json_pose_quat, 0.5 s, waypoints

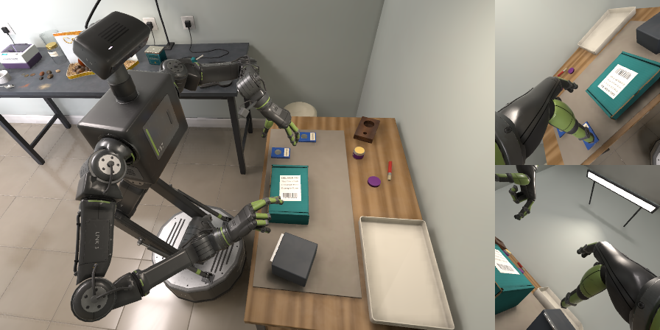R 485 -144 985, 81 44 -39, 22 40 89, 96, tips 15 -12 123, 24 106 124, 7 106 125, -10 40 66, -21 39 59. L 440 165 999, 1 -1 -100, -99 10 -1, 96, tips 15 12 123, 24 -106 124, 6 -107 126, -10 -40 66, -22 -39 60. Base. Camera 607 -579 1764, -24 60 -76, 96 27 -9
{"right": {"position": [0.485, -0.144, 0.985], "rotation": [0.338, 0.333, 0.765, 0.435], "gripper": 0.096, "thumb": [0.015, -0.012, 0.123], "index": [0.024, 0.106, 0.124], "middle": [0.007, 0.106, 0.125], "ring": [-0.010, 0.040, 0.066], "little": [-0.021, 0.039, 0.059]}, "left": {"position": [0.440, 0.165, 0.999], "rotation": [0.000, 0.671, -0.742, 0.007], "gripper": 0.096, "thumb": [0.015, 0.012, 0.123], "index": [0.024, -0.106, 0.124], "middle": [0.006, -0.107, 0.126], "ring": [-0.010, -0.040, 0.066], "little": [-0.022, -0.039, 0.060]}, "base": [0.000, 0.000, 0.000]}

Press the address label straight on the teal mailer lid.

{"done": true}
